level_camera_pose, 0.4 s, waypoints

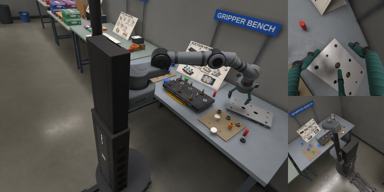R 730 663 965, 31 86 41, 52 -51 68, 111. Base. Camera 748, 5 59 80, 100 -8 0
R683666491531586541552449568111 B500500500

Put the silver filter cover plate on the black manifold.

R684676494531586541551449569111
